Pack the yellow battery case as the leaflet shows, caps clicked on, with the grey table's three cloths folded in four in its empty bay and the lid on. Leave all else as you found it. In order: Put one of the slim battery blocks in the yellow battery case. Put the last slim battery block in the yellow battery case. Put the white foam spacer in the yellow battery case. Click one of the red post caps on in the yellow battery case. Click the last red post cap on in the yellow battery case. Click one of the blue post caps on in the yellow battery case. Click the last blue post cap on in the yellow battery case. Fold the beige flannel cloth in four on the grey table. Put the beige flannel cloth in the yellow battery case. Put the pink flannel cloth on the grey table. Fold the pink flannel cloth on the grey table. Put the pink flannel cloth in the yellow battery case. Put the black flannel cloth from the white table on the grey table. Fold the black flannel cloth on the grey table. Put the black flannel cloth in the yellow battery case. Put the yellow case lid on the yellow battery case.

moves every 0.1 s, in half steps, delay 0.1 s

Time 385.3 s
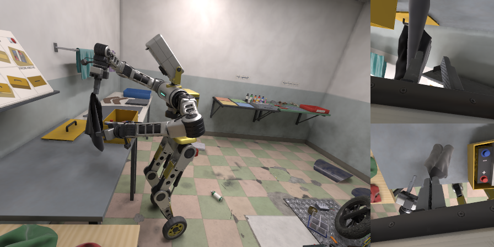C521 R390554470489598483487516598002e401527546 L404598448415534539458500409034e516557406

L502500523502472501500e466456501
L502506518498472499497e466474501
L496508517498478499500e464488500
L489510512498484499500e464498500
L484508509500490500500
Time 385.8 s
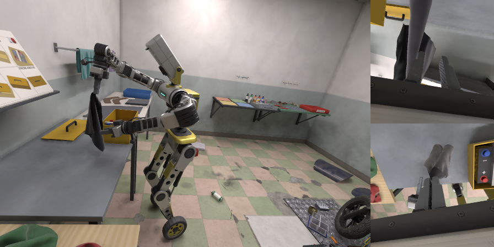C521 R390554470489598483487516598002e401527546 L404599453408534520479500402028e508547406

L483508508
L482506505
L486504503e487510501
L492502502e494514501
L496502499e497506501
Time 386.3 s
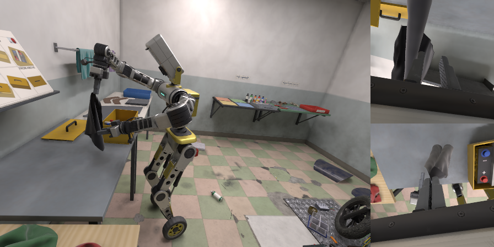C521 R390554470489598483487516598002e401527546 L400601455407534516483500401028e501549406

Le500504500
hold
hold
hold
hold
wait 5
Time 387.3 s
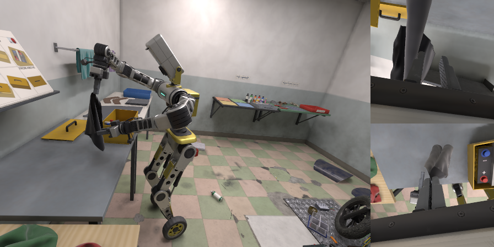C521 R390554470489598483487516598002e401527546 L399601455407534516483500401028e501550406

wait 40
L497500501
L494502501e497510501
L489504502e493510500
L486506500e486512503
L479504503
L476508503
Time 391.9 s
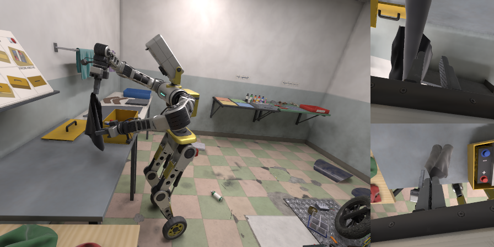C521 R390554470489598483487516598002e401527546 L397601455407534516483500401028e499552407

L473508501
L474508502
L477506502
L482504502
L488504499
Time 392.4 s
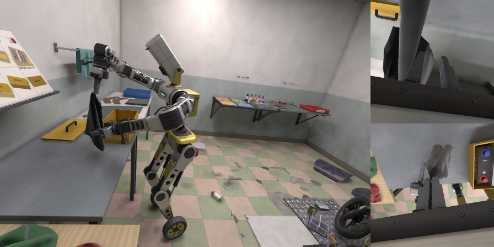C521 R390554470489598483487516598002e401527546 L390603456407534516483500401028e493553408

L494504501
hold
hold
hold
L498500499500500500490
hold
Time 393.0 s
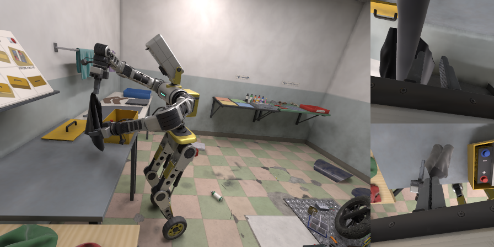C521 R390554470489598483487516598002e401527546 L388604456407534516483500401028e491554408

L500500500
hold
L500500500500500500491
hold
hold
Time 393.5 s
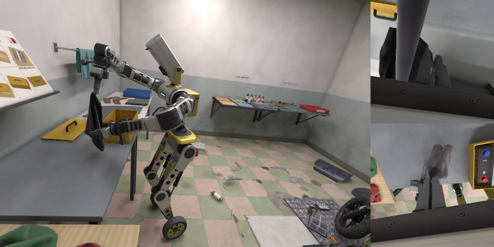C521 R390554470489598483487516598002e401527546 L388604456407534516483500401008e491554408

hold
L500500500500500500495
hold
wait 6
Le504506501
Le511522498
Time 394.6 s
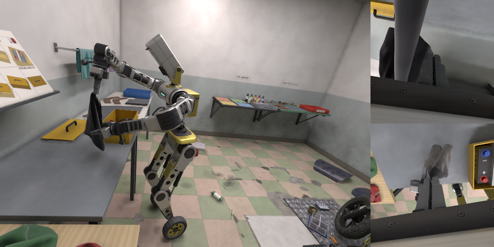C521 R390554470489598483487516598002e401527546 L388604456407534516483500401002e491554408

Le519536496
L502500501e521540497
Le519542501
Le519540501
Le517542504
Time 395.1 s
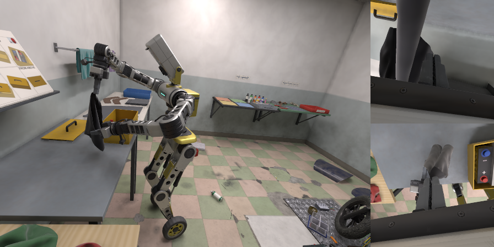C521 R390554470489598483487516598002e401527546 L388604456407534516483500401002e495563408

Le516542506
Le516540506
Le514540507
Le513538509
L500498500e512536511
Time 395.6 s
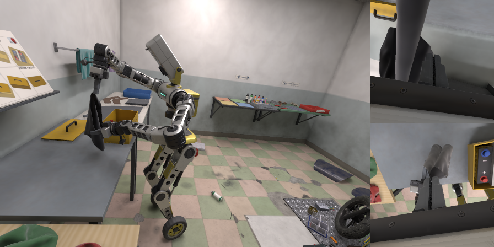C521 R390554470489598483487516598002e401528546 L388604456407534516483500401002e499574409

L501498498498500499500e508520506
L502498497498502499500
R502502501 L502496497498504496500
R504502501 L504494493497506493500
R506500502 L508492491497510493500
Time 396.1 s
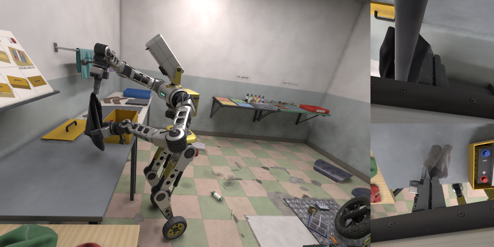C521 R390554470489598483487516598002e401527546 L389604456408536517481499402002e501577410

R508500503 L509490489496512492500
R508502503 L512486486493514488500
R511504502 L514486486495516487500
R511504502501500498500 L514484483495516487500
R511502502 L515482481492518487500
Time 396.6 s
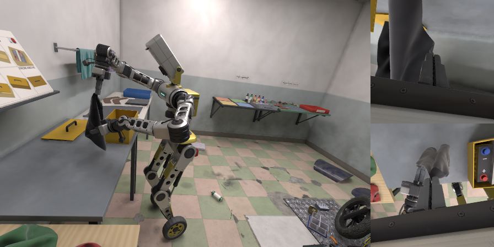C521 R392555470489598483487516598002e401528547 L392601452414545526470497405002e503563407

R512502503e499500502 L516482480491518484500e507450497
R511502505e498498503 L516482480491518484500e508474498
R511502505503500499500 L518482481491522484500e510488499
R514504504 L520478477492524483500
R515504503 L523476477491524482500
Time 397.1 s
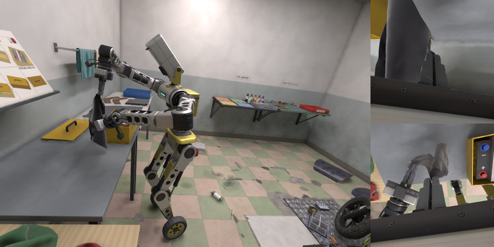C521 R395555471490598484487515598002e400528547 L396595446427558535453495412002e505552406

R514504504 L523474477491524482500
R514504504501500498500 L523476477491524482500
R515506503 L523478477488524482500
R517508504 L522478478487524484500
R516508506501500498500 L522478481487524484500
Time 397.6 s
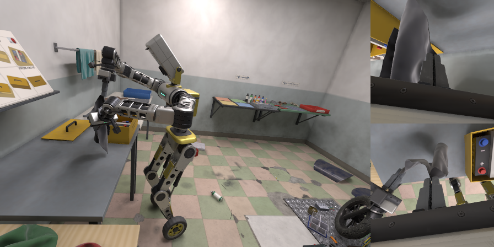C521 R400557472490598485487514598002e400528548 L403589439447573543434497425002e503549406

R517508504 L522480481484522484500
R517512504501500498500 L522482481483522486500
R517514504 L521482483482522488500
R517516504501500498500 L521484487481520489500
R518518502 L522484488479520488500e488472507
